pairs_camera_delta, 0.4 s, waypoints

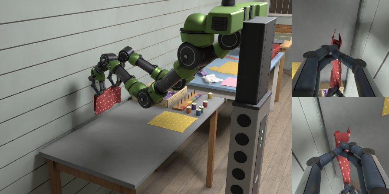R -198 -75 2081, -11 90 41, 84 30 -45, 0, tips 0 -4 140, 12 7 143, -12 4 145. L -287 -25 1947, -11 90 42, -84 -31 44, 0, tips 0 -10 138, 12 -14 145, -12 -10 144. Base. Camera 897, -1 -94 -35

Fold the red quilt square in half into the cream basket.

R: position x=+2 y=+0 z=+3 rotation rx=-0.2 ry=+0.0 rz=+0.2 thumb thumb_x=+0 thumb_y=+22 thumb_z=-14 index index_x=+0 index_y=-14 index_z=-7 middle middle_x=+0 middle_y=-24 middle_z=-13 | L: position x=+2 y=+0 z=+2 rotation rx=-0.2 ry=-0.1 rz=+0.1 thumb thumb_x=+0 thumb_y=-18 thumb_z=-14 index index_x=+0 index_y=+22 index_z=-10 middle middle_x=+0 middle_y=+18 middle_z=-8 | base forward=+1 left=-52 turn_left=+0.1
